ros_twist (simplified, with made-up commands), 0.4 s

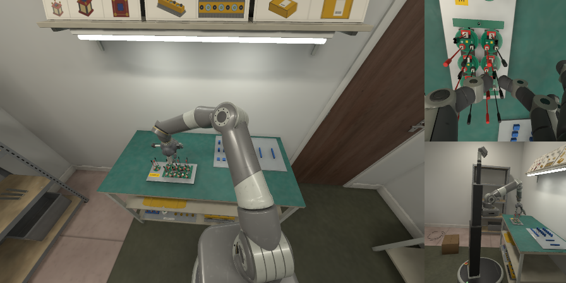R 621 326 148, 11 -2 -99, 97 -20 11, 7, tips 0 -16 174, 30 98 175, 0 14 178, -30 97 175. Base. Head -7 46. Camera 20 147 896, 69 -9 -72, -12 -99 0

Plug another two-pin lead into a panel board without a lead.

twist: {linear: {x: 0.001, y: -0.100, z: 0.114}, angular: {x: 0.00, y: -0.03, z: 0.00}}
gripper: {position: 0.013}
thumb: {thumb_x: 0.000, thumb_y: -0.006, thumb_z: 0.001}
index: {index_x: 0.000, index_y: 0.036, index_z: -0.027}
middle: {middle_x: 0.000, middle_y: 0.000, middle_z: 0.000}
ring: {ring_x: 0.000, ring_y: 0.039, ring_z: -0.029}
cmd_vel: {linear: {x: 0.000, y: 0.000}, angular: {z: 0.000}}
head: {pan: 0.00, tilt: 0.00}
